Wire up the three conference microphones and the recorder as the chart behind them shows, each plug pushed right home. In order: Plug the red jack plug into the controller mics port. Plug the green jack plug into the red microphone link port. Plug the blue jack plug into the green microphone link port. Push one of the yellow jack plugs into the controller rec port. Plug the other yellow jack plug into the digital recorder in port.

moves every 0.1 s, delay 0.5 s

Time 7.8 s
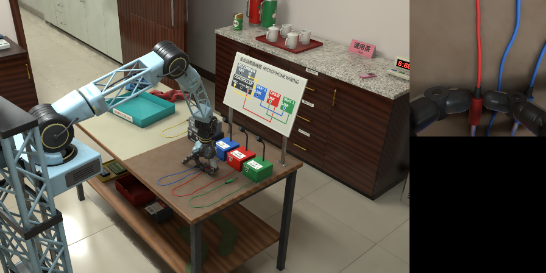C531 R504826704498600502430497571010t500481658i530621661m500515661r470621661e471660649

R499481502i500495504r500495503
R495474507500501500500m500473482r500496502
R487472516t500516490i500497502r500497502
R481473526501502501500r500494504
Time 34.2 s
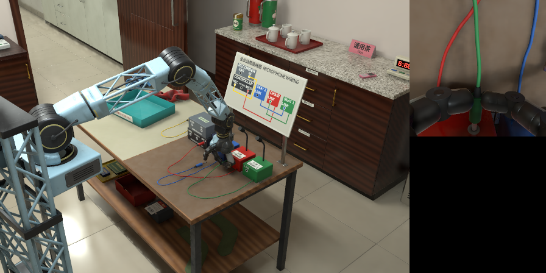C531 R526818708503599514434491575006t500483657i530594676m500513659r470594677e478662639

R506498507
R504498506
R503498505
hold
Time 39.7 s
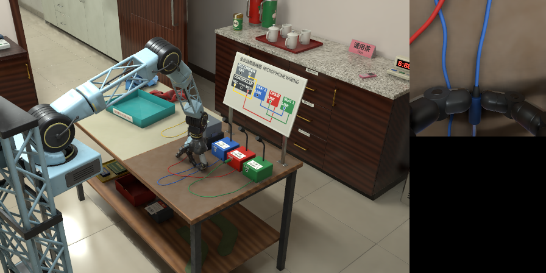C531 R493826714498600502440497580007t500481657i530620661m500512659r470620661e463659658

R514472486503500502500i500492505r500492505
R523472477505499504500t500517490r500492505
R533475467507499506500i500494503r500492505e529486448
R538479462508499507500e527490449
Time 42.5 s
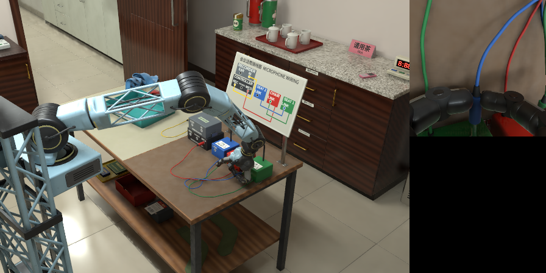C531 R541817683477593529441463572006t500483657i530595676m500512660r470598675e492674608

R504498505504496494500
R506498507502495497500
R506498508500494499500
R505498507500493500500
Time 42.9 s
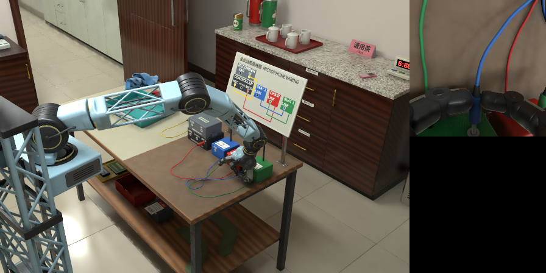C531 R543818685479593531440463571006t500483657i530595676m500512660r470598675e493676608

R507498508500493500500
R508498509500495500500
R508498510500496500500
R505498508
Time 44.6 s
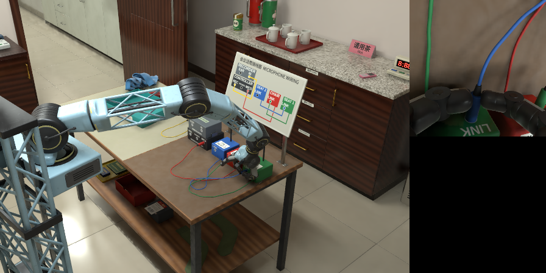C531 R547817689479592532430463561008t500482657i530595676m500513661r470598675e493680609

R487487483498505502500t500492501i500519490m500509499r500515491
R486479478496508504500t500496501i500520488m500505500r500519487
R486468478493508502500t500500501i500514490r500516488
R484461483490505499500t500503500i500510492r500511491
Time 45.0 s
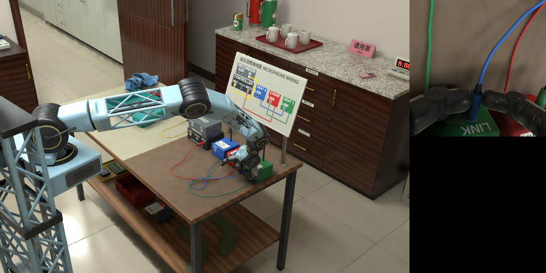C531 R547817689479592532430463561011t500480657i530595676m500515661r470598675e493680609

R485455494488500494500i500511490m500499500r500507494
R487454501486496490500i500510492
R490456505486494489500i500505496
R492461505488494489500i500504496r500501499
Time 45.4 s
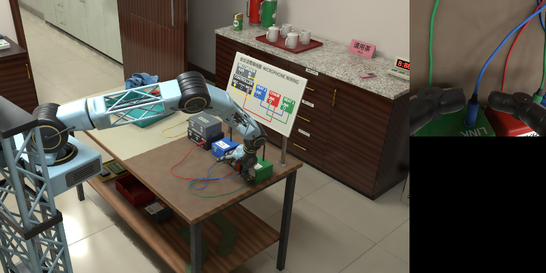C531 R542811682478593530436463567025t500474658i530614666m500522660r470615665e491667605

R494471503491495492500
R496480502493496494500i500502498
R498490502i500505496
R499496502
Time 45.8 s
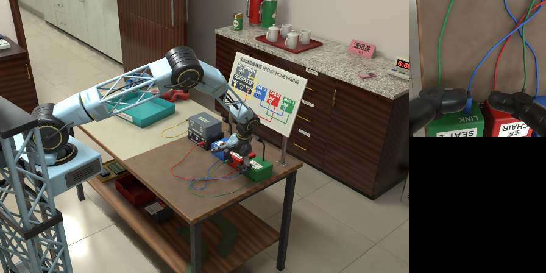C531 R537794679488598515433481572021t500476658i530622659m500521660r470624658e481644615

Ri500502498
hold
hold
B500500501
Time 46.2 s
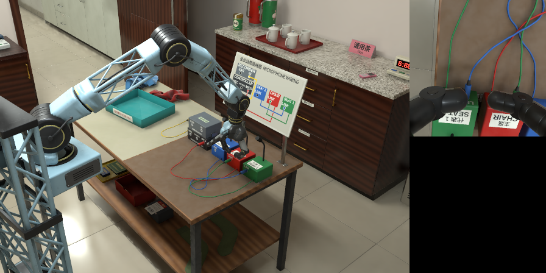C531 R535784679498600504427496569021t500477658i530621660m500521660r470624657e473634623

B500500506
B500500512
B500500519
B500500525
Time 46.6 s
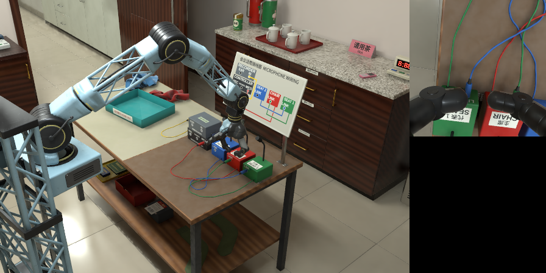C531 R535784679498600503427496569021t500477658i530625657m500521660r470624657e473634623

R499500501 B500500532
B500500539
B500500545
B500500551
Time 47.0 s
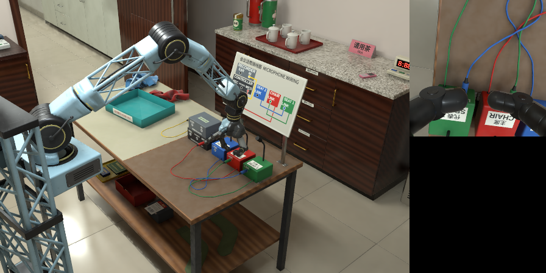C531 R533784683498600503426496567021t500477658i530625657m500521660r470624657e471634626

B500500556
R499499501 B500500561
B500500566
R499500501 B500500570
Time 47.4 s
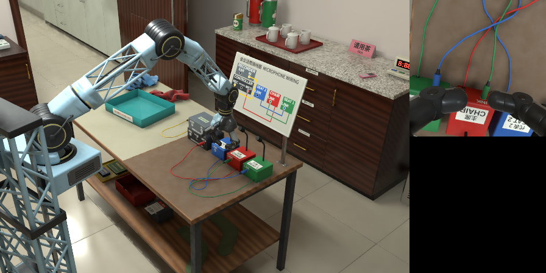C531 R521784699497600503420496560021t500477658i530625657m500521660r470624657e465634637

B500500574
B500500577
B500500581
R499499500 B500500583
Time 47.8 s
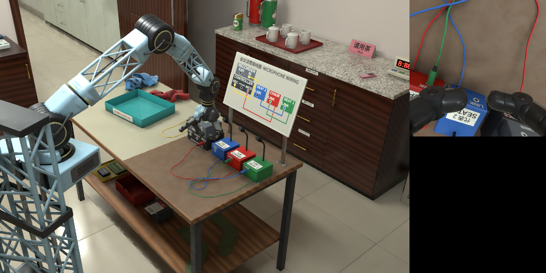C531 R499783723497600502411496546021t500477658i530625657m500521660r470624657e452634653

B500500585
B500500586
B500500588
B500500588
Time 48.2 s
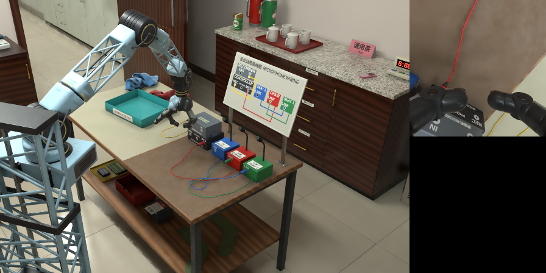C531 R464784748497600502404496527021t500477658i530625657m500521660r470624657e432634671

B500500588
B500500587
B500500586
B500500584
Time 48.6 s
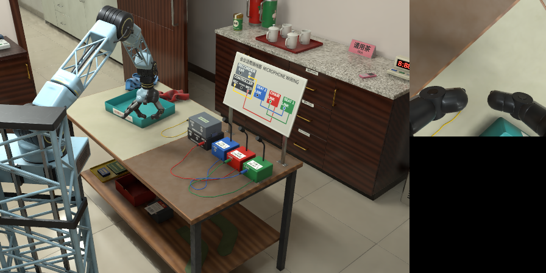C531 R419783767496600501400496504021t500477658i530625657m500521660r470624657e406634685

B500500582
B500500579
B500500576
B500500573
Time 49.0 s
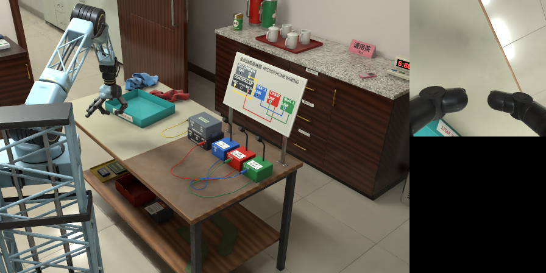C531 R370783775496600500402496479021t500477658i530625657m500521660r470624657e377634692

B500500569
R501500500 B500500564
B500500558
B500500553
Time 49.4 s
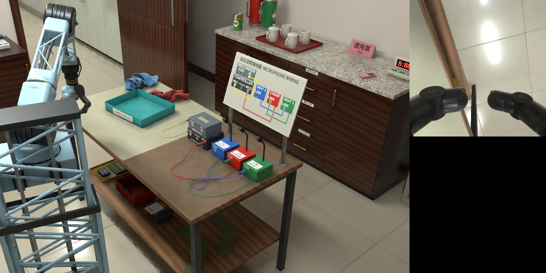C531 R323783771497600499409497458021t500477658i530625657m500521660r470624657e350634692

B500500547
B500500542
R501500501 B500500536
B500500529
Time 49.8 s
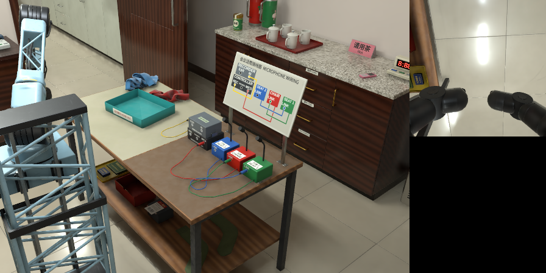C531 R286783761497600498419497442021t500477658i530625657m500521660r470624657e328634688

B500500522
R501500500 B500500516
R502500501 B500500509
B501500502
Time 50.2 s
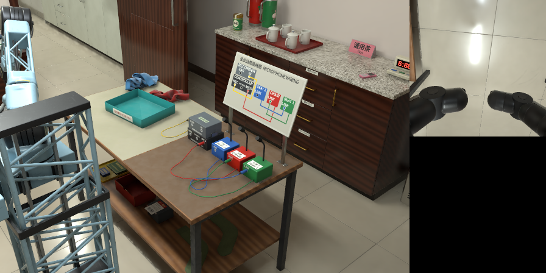C531 R263784749497600498427497432021t500477658i530625657m500521660r470624657e314634683

B504500493
B509500484
R500500500 B514500474
R501500501 B519499465
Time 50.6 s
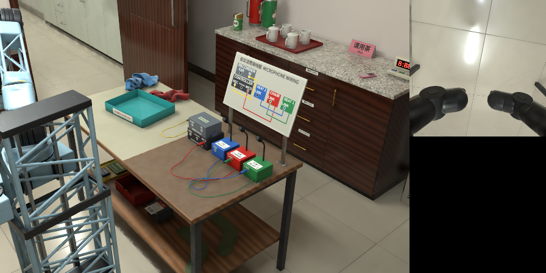C531 R252784743497600498431497428021t500477658i530625657m500521660r470624657e308634681

B524499456
B529499449
B533498443
R501500500 B537498435
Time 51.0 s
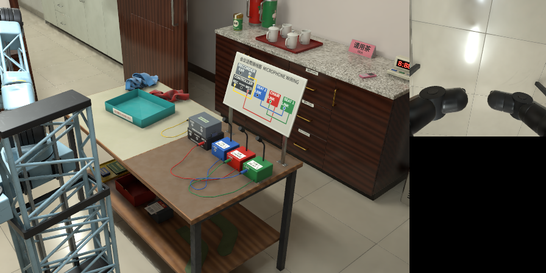C531 R255783748497600498429497429021t500477658i530625657m500521660r470624657e310634685

R503500501500501500500 B540498430
B543497426
B545497420
B546496418
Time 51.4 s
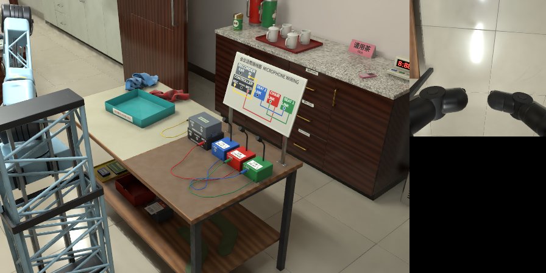C531 R272783767497600498421497439021t500477658i530625657m500521660r470624657e319634698

B547496417
B548496416
R500500500 B548496418
B547496418
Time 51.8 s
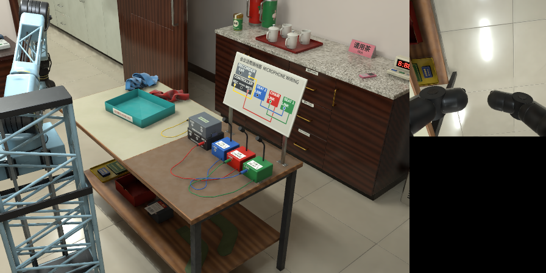C531 R302783793497600499410497456021t500477658i530625657m500521660r470624657e335634717

B546496421
B544497425
B541497429
B537497434
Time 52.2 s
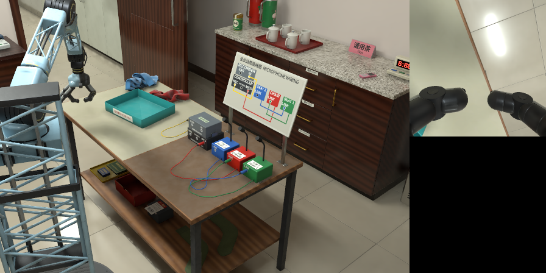C531 R343783815497600500402497478021t500477658i530625657m500521660r470624657e358634733

B534498439
B530498448
R498499500 B526498455
R499499500 B521499463
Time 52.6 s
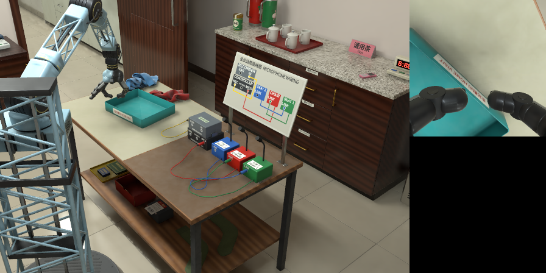C531 R385784827496600501400496500021t500477658i530625657m500521660r470624657e382634744

R499499500 B516499473
B511499481
R498500500 B506499489
R499500500500499500500
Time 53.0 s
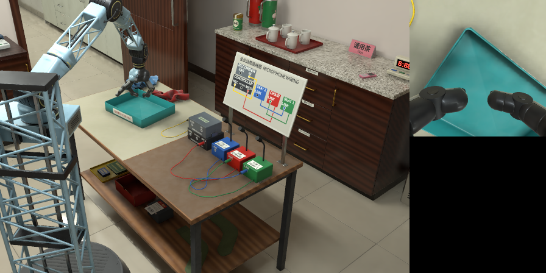C531 R419784829497600501401497517021t500477658i530625657m500521660r470624657e400634748

hold
hold
R500500500
hold
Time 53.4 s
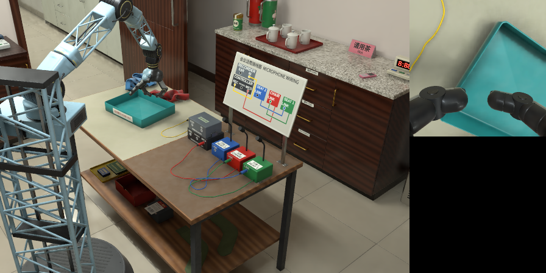C531 R432784829497600501403496523021t500477658i530625657m500521660r470624657e406634749

hold
R503502500500503500500 B500500500
R507504501500506500500
R511506502500511500500
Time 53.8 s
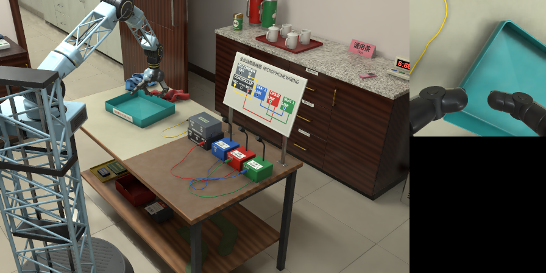C531 R432784829497600501403496523021t500477658i530625657m500521660r470624657e407634749

R514508503500514500500
R519511502500518500500
R525512503500522500500
R531514503500526500500
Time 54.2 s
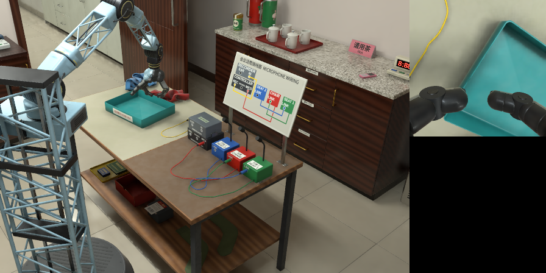C531 R433784829497600501403497525021t500477658i530625657m500521660r470624657e407635749

R536515503500528500500
R540516503501529500500
R544517502501529500500
R545519503500529499500
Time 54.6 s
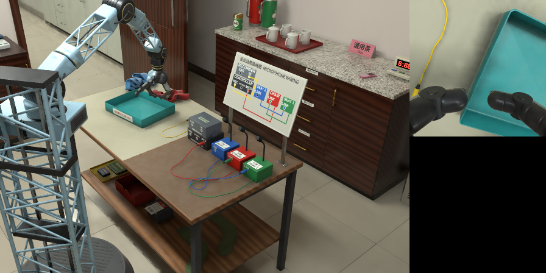C531 R440788830497600502411497545021t500477658i530625657m500521660r470624657e408640752

R545521505500528499500
R540523507500525499500
R535523507501522500500
R526522508501517500500
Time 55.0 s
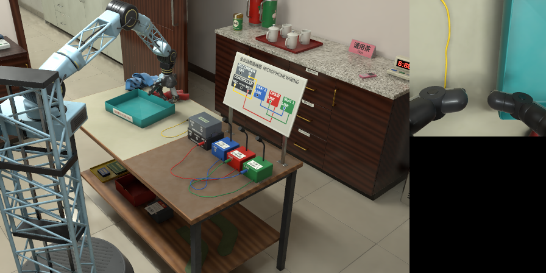C531 R454794831497600503435496576021t500477658i530625657m500521660r470624657e412650754

R519520508501513499500
R512516507500509499500
R507511505500506499500
R504505502
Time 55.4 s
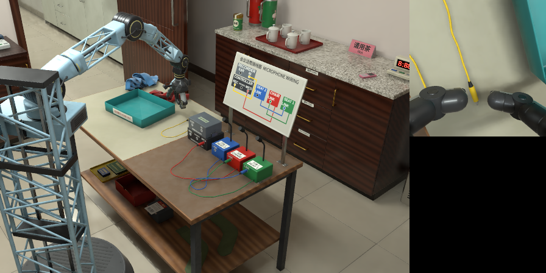C531 R473803834498600503471497596021t500477658i530625657m500521660r470624657e416667757

R501502501
hold
hold
hold
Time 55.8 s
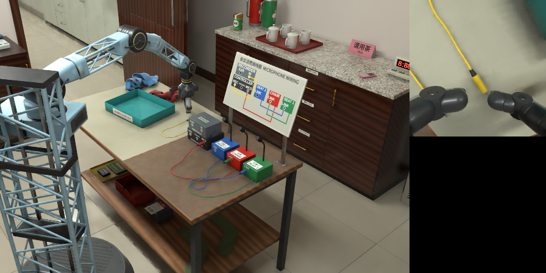C531 R478810836499600503485497599021t500477658i530625657m500521660r470624657e418678759

R501509500t500496500m500504500
R502519499500501500500
R502528499
R501528499
